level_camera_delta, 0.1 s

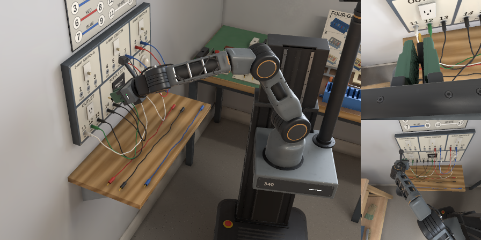R -189 865 1232, -74 58 35, 43 0 90, 11. Base. Camera 1213, 2 62 79, 100 -3 0

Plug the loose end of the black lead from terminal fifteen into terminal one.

R450500513501499505489 B500500500
